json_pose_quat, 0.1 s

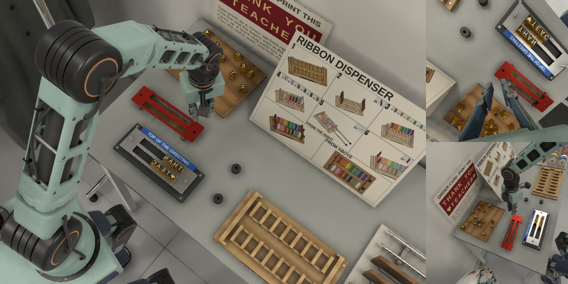R 484 127 84, -1 0 -100, -95 32 1, 22. Camera 171 -299 1129, 25 30 -92, 81 -59 3
{"arm": {"position": [0.484, 0.127, 0.084], "rotation": [0.001, 0.585, -0.811, -0.003], "gripper": 0.022}}

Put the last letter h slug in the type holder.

{"arm": {"position": [0.548, 0.137, 0.084], "rotation": [-0.005, 0.497, -0.868, -0.001]}}
